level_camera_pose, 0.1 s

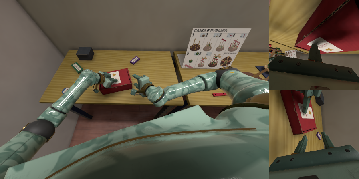R 4 459 327, -48 45 75, -12 -88 45, 50. L -140 538 379, 52 74 43, -64 0 77, 0. Base. Camera 1417, 0 87 49, 100 0 0
R501615332452545575488412545050 L465635345552574543436500577000 B500500500

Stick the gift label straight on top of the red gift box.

L465636345552574543436500577000
